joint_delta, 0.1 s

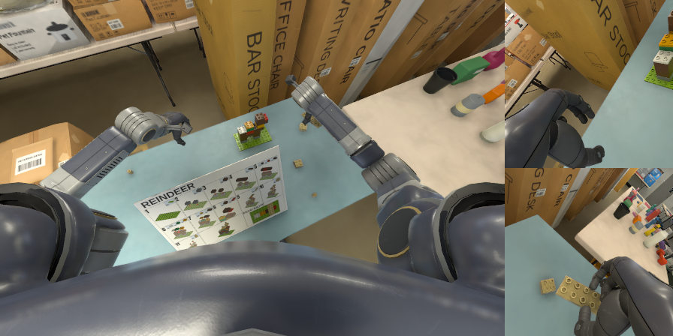R joints 32 48 -71 79 8 -97 89, 561 -240 922, 0 0 -100, 54 -84 0, 16, tips 18 25 107, 18 67 108, 6 45 63, -10 43 56, -22 42 50. L joints 76 58 -101 109 35 -60 38, 474 251 944, 0 -1 -100, -100 7 0, 44, tips 15 -17 124, 23 -76 126, 6 -76 125, -10 -41 66, -22 -39 60. Torso joints 670. Base. Head 0 66. Camera 93 1 1508, 40 0 -91, 0 -100 0

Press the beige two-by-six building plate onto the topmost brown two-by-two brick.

R395529533460515445562485t500505498i501494497m500500500r500500500l500500500 L501499499500499501500501t500501500i500500500m500500500r500500500l500500500 B500500500
